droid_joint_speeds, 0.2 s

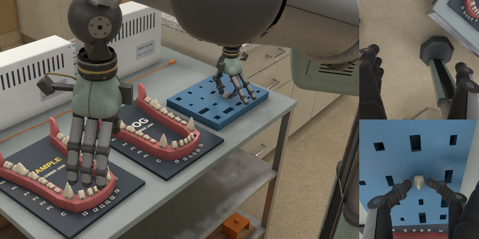R joints 45 86 -100 93 -36 -5 -55, 265 -575 55, -1 0 -100, -86 50 0, 24, tips 0 -22 145, 23 102 130, 0 20 147, -23 101 131. L joints 133 60 -129 126 -78 16 -119, 425 316 403, 0 0 -100, 0 -100 0, 126, tips 0 76 145, 23 -74 147, 0 -74 147, -23 -74 147. Torso joints 903. Base. Camera 203 929 882, 13 -83 -54, -98 -18 5

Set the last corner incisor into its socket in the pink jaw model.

[-0.04, -0.07, -0.01, -0.08, 0.05, 0.01, 0.00, 0.90, 0.000, 0.020, 0.000, 0.000, 0.000, 0.000, 0.000, -0.015, 0.000, 0.000, 0.000, 0.000, 0.00, 0.00, 0.00, 0.00, 0.00, 0.00, 0.00, 0.00, 0.000, 0.000, 0.000, 0.000, 0.000, 0.000, 0.000, 0.000, 0.000, 0.000, 0.000, 0.000, 0.000, 0.000, 0.000, 0.00]
